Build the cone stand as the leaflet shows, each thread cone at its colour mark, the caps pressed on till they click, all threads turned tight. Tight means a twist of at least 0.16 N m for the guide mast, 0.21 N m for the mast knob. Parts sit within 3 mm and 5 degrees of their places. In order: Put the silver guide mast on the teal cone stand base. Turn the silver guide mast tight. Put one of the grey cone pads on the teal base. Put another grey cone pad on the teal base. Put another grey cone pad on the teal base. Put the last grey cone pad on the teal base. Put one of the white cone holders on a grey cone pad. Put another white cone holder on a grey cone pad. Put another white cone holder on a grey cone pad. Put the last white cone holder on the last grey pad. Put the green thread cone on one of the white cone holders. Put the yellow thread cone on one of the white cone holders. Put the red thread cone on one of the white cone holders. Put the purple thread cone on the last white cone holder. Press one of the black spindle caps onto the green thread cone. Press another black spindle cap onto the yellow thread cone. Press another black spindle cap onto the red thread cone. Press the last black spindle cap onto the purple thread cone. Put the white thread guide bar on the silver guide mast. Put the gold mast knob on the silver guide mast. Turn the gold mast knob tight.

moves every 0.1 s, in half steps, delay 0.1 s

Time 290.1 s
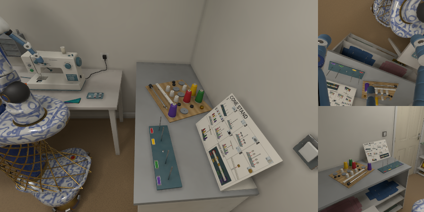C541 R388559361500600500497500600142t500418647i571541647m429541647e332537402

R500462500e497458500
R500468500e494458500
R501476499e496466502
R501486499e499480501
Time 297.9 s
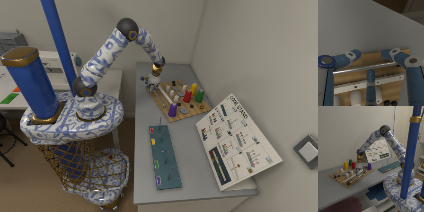C541 R503664490484597517510484598042t500471647i525514647m475514647e472549435

B516500502
B512500501
B507500500
hold
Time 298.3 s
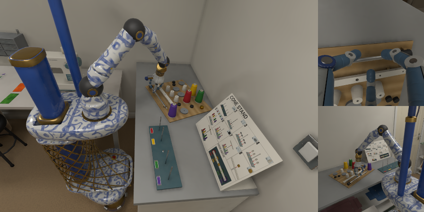C541 R508664491484597517509484598042t500471647i525514647m475514647e477549435

hold
hold
hold
hold
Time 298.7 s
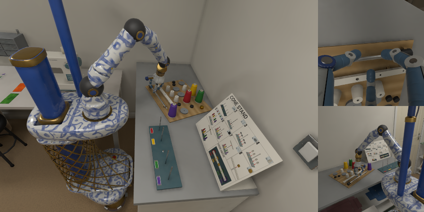C541 R508664491484597517509484598042t500471647i525514647m475514647e477549435

hold
R500484500496500496500
R503474500491500492500
R506488500487500488500
R513508501485500486500
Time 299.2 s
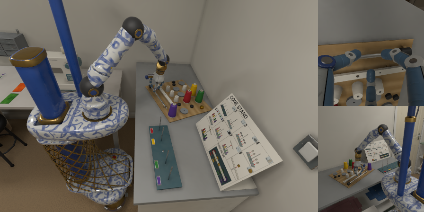C541 R509661490488598513509488599042t500471647i525515647m475514647e474547438

R514518500499498499500
R513520498512498511500
R511526497516500512500
R504530498512502508500
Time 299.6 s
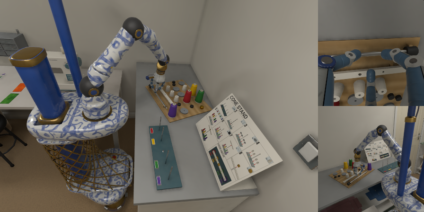C541 R511665490486598514508487599042t500471647i525515647m475514647e479551437

R500520500504500504500
hold
hold
hold
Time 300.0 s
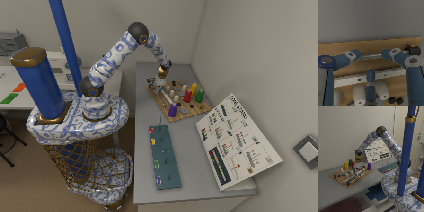C541 R512669490484597517509484598042t500471647i525515647m475514647e481552436

R500520500
R500538503
R502544504
R501538501
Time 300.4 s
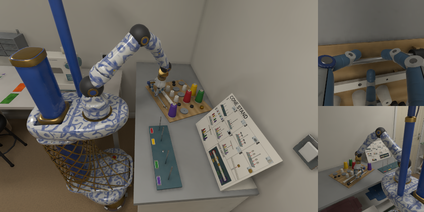C541 R512675491484597517508484598042t500471647i525515647m475514647e484556438

R500522500
hold
hold
Rt500504501i495497500m505497500
hold
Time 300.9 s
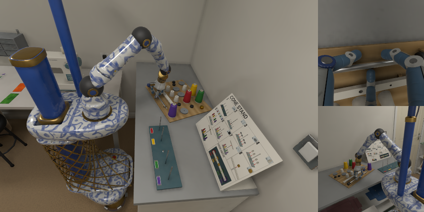C541 R512678491484597517509484598041t500472646i525514647m475514647e485557439

Rt500505500i495497500m505497500
R500502503t500506500i495497500m505497500
R500502503503500500500t500506500i495497500m505497500
Rt500506500i495497500m505497500
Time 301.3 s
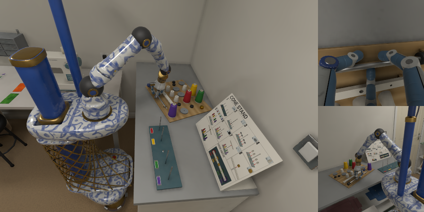C541 R512678491484597517509484598027t500478647i519511647m482510647e485557439

Rt500506500i495497500m501500500
Rt500506499i495497499
Rt500506499i495497499m500500499
Rt500505500i495497500
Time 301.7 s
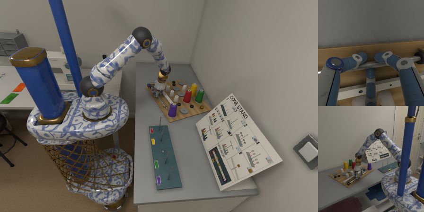C541 R512678491484597518509483598017t500485647i513507647m482510647e485557438

Rt500504500
Rt500504500i496498500
Rt500505500i499500500
Rt500501500i499499500
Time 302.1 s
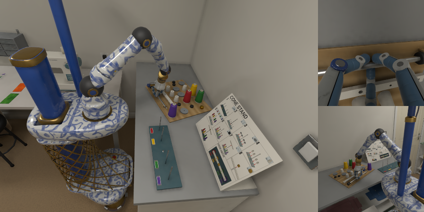C541 R512678491484597518509483598011t500490647i509505647m482510647e485557438

Rt500506496i490495494m511494495
Rt500512492i482490487m520489489
Rt500514491i480489486m522488487
Rt500510494i485493491m518490490
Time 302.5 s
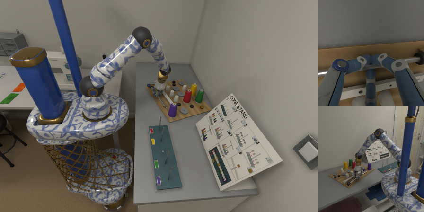C541 R512678491484597518509483598006t500493645i506503645m484509646e485557438

Ri486493491
Rt500510494i485492490m517491491
R499490499
R500476497
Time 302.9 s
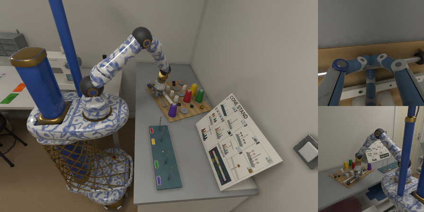C541 R512677491484597518509483598006t500493645i506503645m484509646e485557438

R498468490499502499500
R497466480496502499500
R495466468494502497500t500512493i483491488m519490489
R495468453493504496500t500514492i481490486m521489487
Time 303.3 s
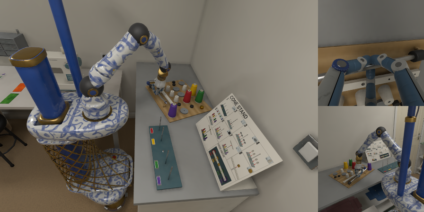C541 R511670487486598516510486598005t500493645i506503645m483508646e480551435

R491468437491504495500t500515491i479489484m524488486
R489464418487504493500
R489460404486502492500m523488486
R490462400484502493500
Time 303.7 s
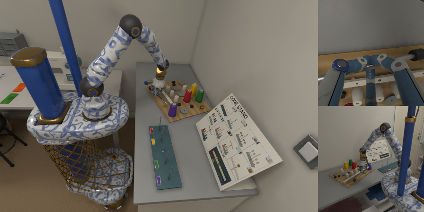C541 R509663470491599509512493599005t500494645i506503645m484508646e471542429

R493464397483500492500
R492468398481500493500
R492468396481500493500
R494468395481498493500
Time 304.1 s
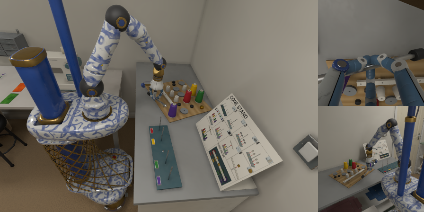C541 R507656448497600497513504599005t500494645i506503645m484508646e459535422

R497470395480498495500
R497472395477498495500
R499472397474498495500
R499472397473498494500
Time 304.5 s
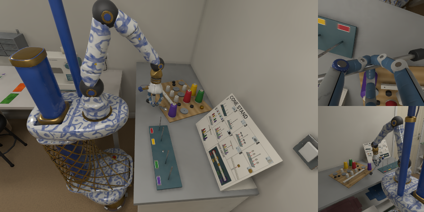C541 R506650425501598482512518598005t500494645i506503645m484508646e451531417

R501474397469498492500
R506474398466498492500
R509476401463500492500
R512480409460502490500
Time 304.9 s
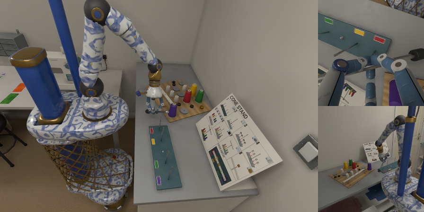C541 R507644402506592460512539591005t500494645i506503645m484508646e446530415

R513484419460502490500
R515486429461504488500
R520488436461504488500
R520490444463504487500
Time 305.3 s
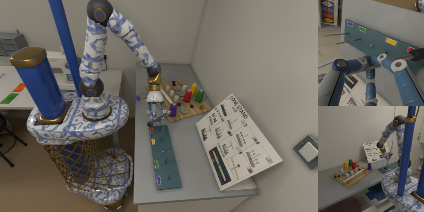C541 R510641386511577437518561577005t500494645i506503645m484508646e451531416

R523494450463504484500
R526496455463504484500
R527496460464506483500
R526498464466506481500
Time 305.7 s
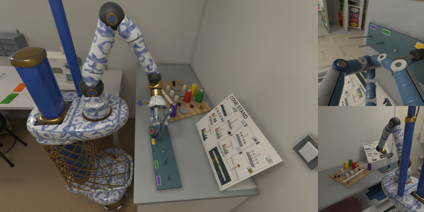C541 R515639375515557419529576559005t500494645i506503645m484509646e461535421

R526500467466504481500
R528502471467502482500
R523508478473502485500
R515518484483502489500
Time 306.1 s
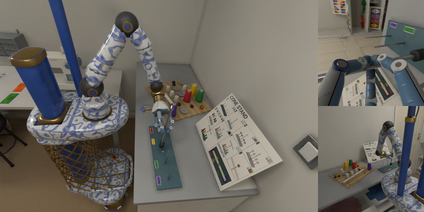C541 R520639368518535408540583540005t500494645i506503645m484509646e474544427

R508518491490500493500
hold
hold
hold
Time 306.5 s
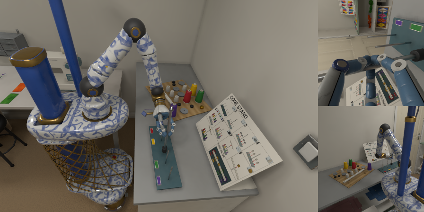C541 R521642367519531407542583536005t500494645i506503645m484509646e478547429

hold
R497500503506500500500
R494500503508500500500
hold
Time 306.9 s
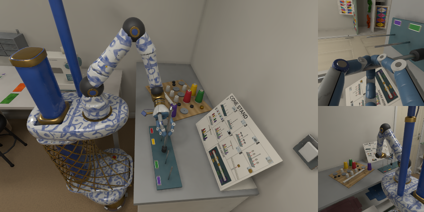C541 R521642368519534408542582539005t500494645i506503645m484509646e477546428

R500498500503500500500
hold
hold
hold
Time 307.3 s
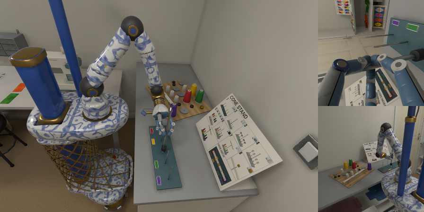C541 R521642368519535408542581540004t500494645i506503645m484509646e476545427

R499504501
R499508501
R500508500
R500508500
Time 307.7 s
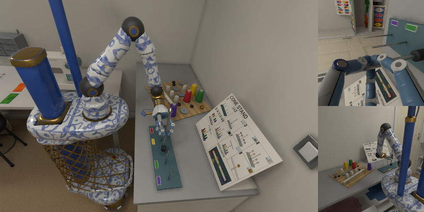C541 R521643368519535408542582540004t500494645i506503645m484509646e477546428

R500508500
R500508500
R500510500
R500508500
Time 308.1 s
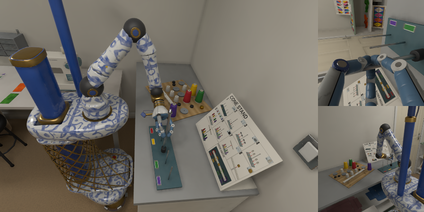C541 R521645368519535408542582540005t500494645i506503645m484509646e479548429

R499504501
R499498501
hold
hold
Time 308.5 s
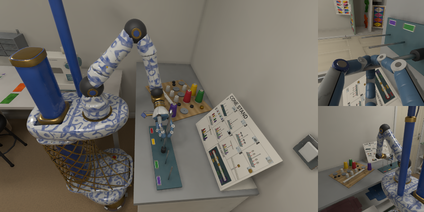C541 R521645368519535408542582540004t500494645i506502645m484509646e479548429

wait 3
R496498502t500508496i489494493m512493494
Rt500501500i499500500m501500500
Rt500499500i501500500m499500500
Rt500499499i501501499m499500499
Rt500498499i501501499m500500499
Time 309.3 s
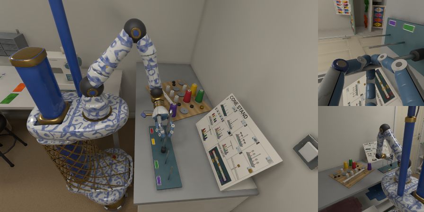C541 R520645368519535408542582540010t500491645i507504645m481510647e479548429

R500500500t500498499i502501499m499500499
Rt500489501i510506501m494504500
Rt500483502i515509502m488508500
Rt500483502i515509502m489508500
Ri510506501m494504500
